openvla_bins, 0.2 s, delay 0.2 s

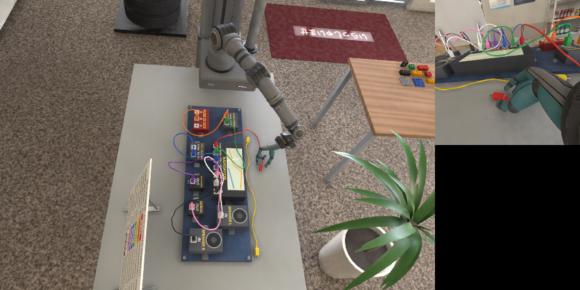R 204 86 1342, -29 95 9, -96 -29 5, 15, tips 12 20 104, 13 59 105, 6 37 62. Base. Camera 1184, 11 -51 -85

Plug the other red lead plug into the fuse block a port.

128 128 128 128 128 128 41 128 130 129 128 126 128 128 128 128 128 128 128
